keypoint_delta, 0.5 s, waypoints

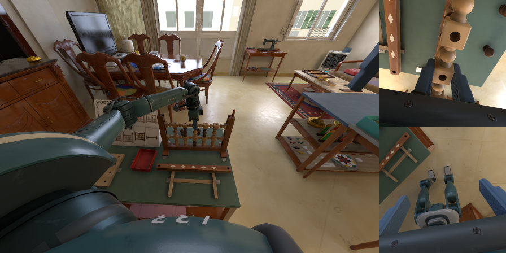R 305 72 156, 0 100 0, 86 0 -51, 110. L 32 451 533, 12 99 -1, 5 0 100, 25. Base. Head 31 41. Camera 662, 0 65 76, 100 0 0

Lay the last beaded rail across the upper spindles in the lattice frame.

R500500500500500500500500500 L499511499500500487501500517 B500500500
